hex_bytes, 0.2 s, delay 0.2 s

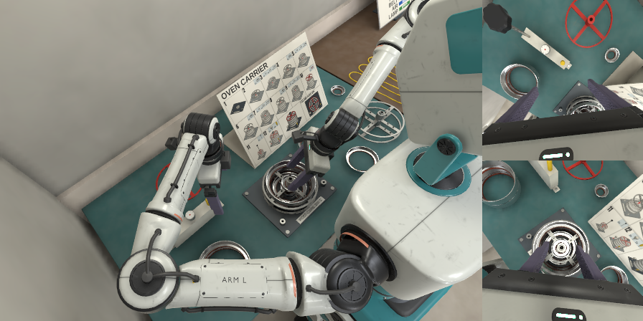R 91 788 458, -39 92 2, 5 0 100, 69. L -118 719 387, 1 100 0, 4 0 100, 128. Base. Camera 895, -7 83 55, 100 8 0

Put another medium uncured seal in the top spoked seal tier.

67098E7277CE73789675163C9818807F77C07B400D800800800
